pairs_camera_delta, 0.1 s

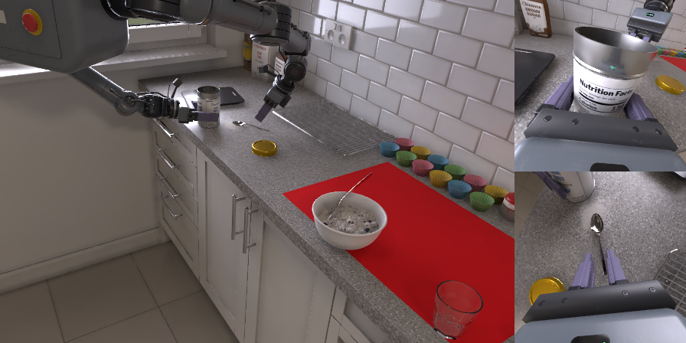R 14 -192 1535, -52 65 56, 31 -46 83, 26. L -157 -207 1566, 93 4 36, 29 50 -82, 81. Base. Camera 1581, 5 -86 -51

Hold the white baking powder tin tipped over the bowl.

R: position x=+0 y=+0 z=+0 | L: position x=+0 y=+0 z=+0 grip=-10 | base forward=+0 left=+0 turn_left=+0.0
